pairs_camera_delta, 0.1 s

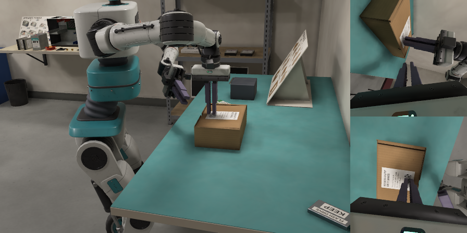R 134 -23 1333, 5 93 37, -96 -5 27, 8. L 36 -65 1356, 30 54 -79, 33 -83 -45, 12. Base. Camera 1379, -5 -93 -38

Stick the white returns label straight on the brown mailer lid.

R: position x=+1 y=+10 z=+5 rotation rx=+0.1 ry=-0.1 rz=+0.1 grip=+1 | L: position x=+0 y=+0 z=+0 | base forward=+0 left=+0 turn_left=+0.0
